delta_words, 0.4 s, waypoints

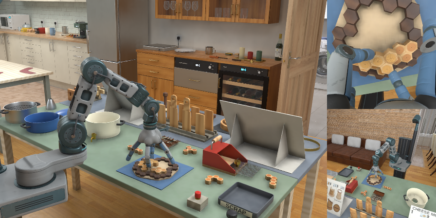R -58 703 1418, 0 100 0, -15 0 -99, 47, tips 0 -32 157, 105 0 153, 0 34 158, -103 0 153. Base. Camera 765, 0 31 95, 100 0 0

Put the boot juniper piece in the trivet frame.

R left 3 down 1 away 2 tipaway 0 close 15t500505499i500500500m500493497r500500500
